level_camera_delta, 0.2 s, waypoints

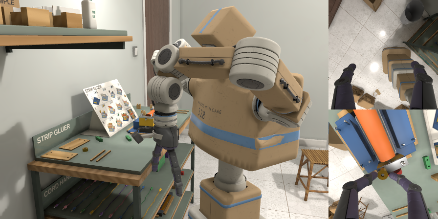R -21 406 1750, 0 100 0, -69 0 72, 27, tips 0 -22 146, 0 22 146. L 1 359 700, 0 100 0, -42 0 91, 126, tips 0 75 146, 0 -74 147. Base. Camera 1354, 0 24 97, 100 1 0

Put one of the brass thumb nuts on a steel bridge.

R500501500500442500501t500500499i500499500 L500500500500500500500 B500500500
